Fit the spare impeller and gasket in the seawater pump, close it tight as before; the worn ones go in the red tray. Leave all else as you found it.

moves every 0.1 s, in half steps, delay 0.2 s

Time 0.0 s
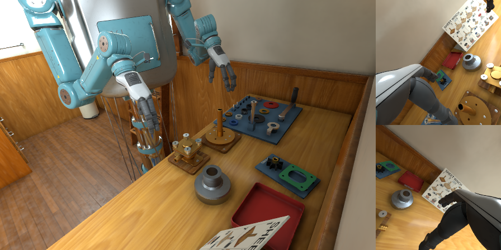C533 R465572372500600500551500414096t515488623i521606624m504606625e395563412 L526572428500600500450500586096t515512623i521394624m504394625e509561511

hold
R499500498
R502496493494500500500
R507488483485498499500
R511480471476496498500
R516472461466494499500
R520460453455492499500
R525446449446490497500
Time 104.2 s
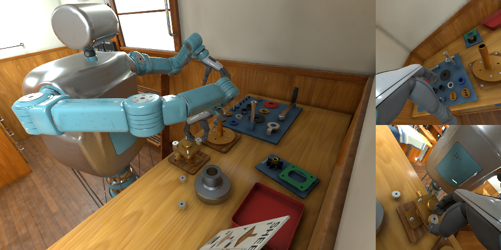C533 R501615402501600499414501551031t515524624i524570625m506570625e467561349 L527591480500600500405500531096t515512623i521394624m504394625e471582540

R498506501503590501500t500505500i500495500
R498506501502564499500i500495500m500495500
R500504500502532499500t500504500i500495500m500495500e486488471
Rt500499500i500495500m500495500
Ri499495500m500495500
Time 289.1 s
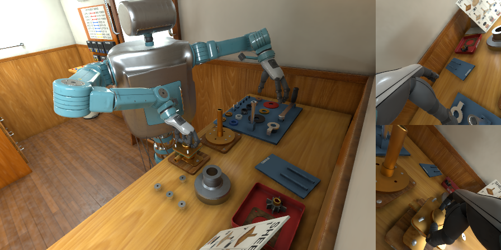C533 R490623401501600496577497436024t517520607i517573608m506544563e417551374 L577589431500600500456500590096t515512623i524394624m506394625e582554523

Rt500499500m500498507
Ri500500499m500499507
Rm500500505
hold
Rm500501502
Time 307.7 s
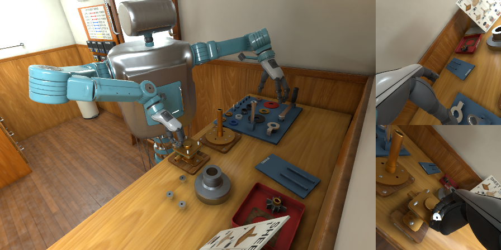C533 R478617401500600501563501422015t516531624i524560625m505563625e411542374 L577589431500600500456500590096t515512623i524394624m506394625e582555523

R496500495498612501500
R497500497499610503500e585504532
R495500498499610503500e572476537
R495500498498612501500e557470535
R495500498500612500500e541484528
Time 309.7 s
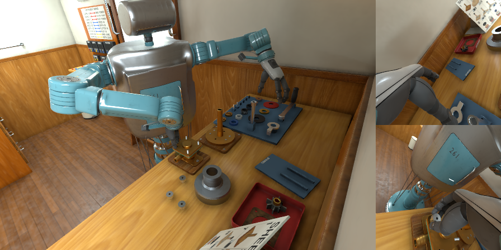C533 R478617400500600499506501600018t514529625i525560625m505563625e413548374 L577589431500600500456500590096t515512623i524394624m506394625e582554523

R501494497502446499500i500503500m500502500
R499492498500408500500t501496499i500507500m500506500
R500494500500390500500t501495499i499507500m500506500
R500496500497388499500m501504500
R499500498497388499500t500499500
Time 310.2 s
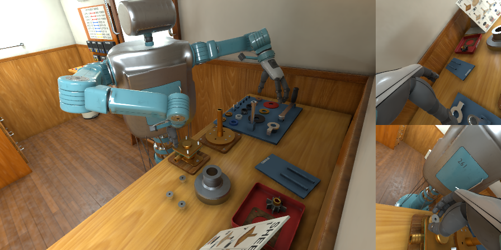C533 R478615400500600500453500588029t515524624i524567625m505569625e425549376 L577589431500600500456500590096t515512623i524394624m506394625e582554523

R499500498500386500500i500501500
R502500499500388500500
R502500499498388501500e540462529
R500500500498388501500e528450526
R500500500500390500500
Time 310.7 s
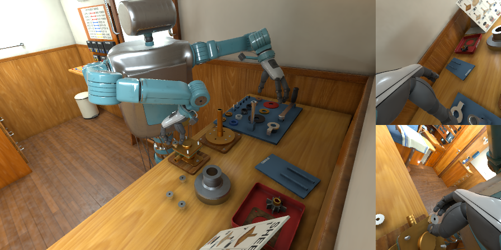C533 R478615400501600501401501515032t515523624i524570625m506570625e438549382 L577589431500600500456500590096t515512623i524394624m506394625e582554523

R499500498500390500500
R499498498500388500500
R500500500500388500500e478464499
R502500499500390500500
R502500499500390500500e450484479
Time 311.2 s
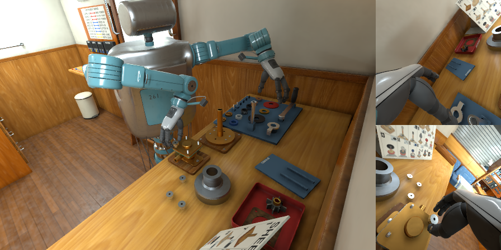C533 R478615400500600500437500422032t515523624i524570625m506570625e440539385 L577589431500600500456500590096t515512623i524394624m506394625e582554523

R500500500500390500500
R500500500500390500500
R501498502500388500500
R501498502500388500500
R500500500502388499500e387494484
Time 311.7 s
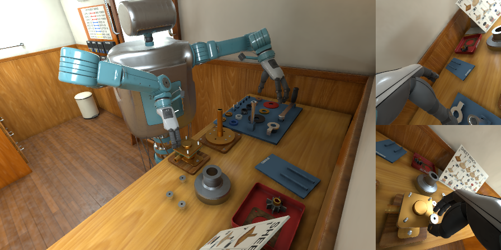C533 R478615400499600500534500406032t515523624i524570625m506570625e426533380 L577589431500600500456500590096t515512623i524394624m506394625e582554523

R501504497502390499500
R500506500500392500500t500502500i500498500m500498500
R499508498500406500500t500504500i500495500m500496500e454484507
R501508497502428499500t500504500m500496500e479488505
R503504497501460497500t500504500i500495500m500496500e492494503
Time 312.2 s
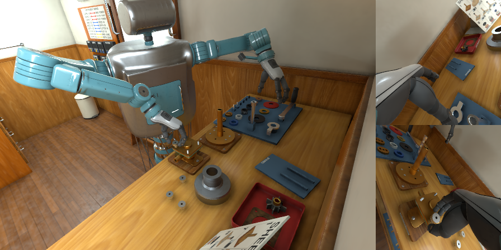C533 R478617401499600499599501487028t515525624i524568625m506568625e398529378 L577589431500600500456500590096t515512623i524394624m506394625e582554523

Rt500503500i500495500m500496500
Rt500503500i500495500m500496500
Rt500503500i499500500m500501500
R500500500501504502500t500506499i499496499m500497499
R500502500501522502500t501518494i498490496m500492496
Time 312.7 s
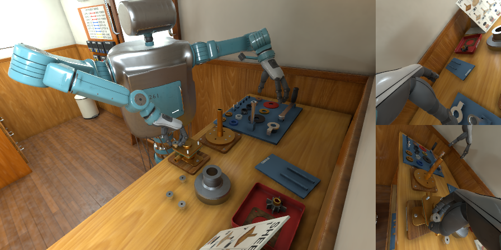C533 R478617400500600500600500504020t516528624i524563626m506564625e397529378 L577589431500600500456500590096t515512623i524394624m506394625e582554523

R500502500500546500500t503528489i498484494m499486494
R499500498500576500500t503529488i498484494m499485494
R501500496500600500500t503529488m499484494e549538487
R501500496497610499500
R501500496497612499500
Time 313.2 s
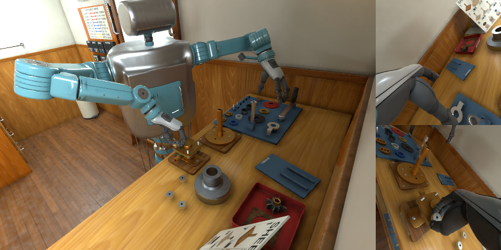C533 R478617401499600501589501454015t515532624i525561625m506563625e401538375 L577589431500600500456500590096t515512623i524394624m506394625e582554523

R499500496500612500500
R499500496500612500500e604518519
R497500497499612503500
R497500497499610503500e583502531
R495500498498610501500e573476538
